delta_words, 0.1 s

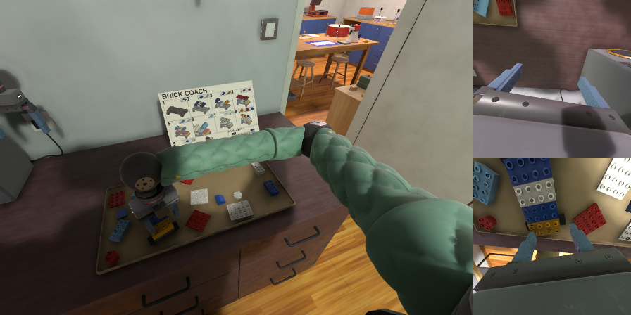R -210 527 311, 0 100 0, 75 0 66, 66. L -651 345 505, 0 100 0, -98 0 -21, 110. Camera 607, 0 66 75, 100 -1 0

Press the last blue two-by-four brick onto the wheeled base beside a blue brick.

R right 43 away 22 ccw 9 open 5 L right 0 tipaway 0
